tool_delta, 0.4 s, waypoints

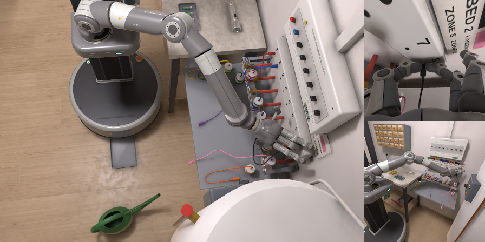R 534 1339 345, 89 27 -37, 6 -87 -50, 6, tips 0 -17 159, 30 94 176, 0 12 160, -30 94 176. Base. Camera 1597, 6 95 31, 100 -6 0

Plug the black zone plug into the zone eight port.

R480503464500496502494t500508495i500499501m500488493r500498501 B500500500
